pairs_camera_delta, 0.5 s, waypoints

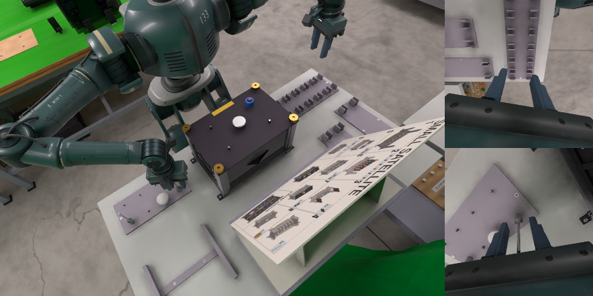R -151 123 789, 11 53 84, 99 -13 -5, 37. L 314 -320 782, 11 53 84, -37 -76 52, 42. Base. Camera 763, -11 -53 -84

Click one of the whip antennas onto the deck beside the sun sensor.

R: position x=+2 y=+10 z=+16 rotation rx=+0.1 ry=+0.4 rz=-0.2 | L: position x=+0 y=+0 z=+0
